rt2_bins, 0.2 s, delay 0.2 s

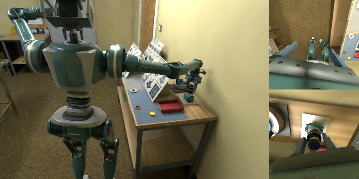R 340 -729 109, 1 0 -100, -82 -58 -1, 55. L 382 167 420, 0 0 -100, 0 -100 0, 110. Base. Camera -734 -360 684, 87 5 -50, 8 -100 3

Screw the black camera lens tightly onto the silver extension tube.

0 128 128 128 128 128 128 154 128 128 128 128 128 128 0 128 128 128
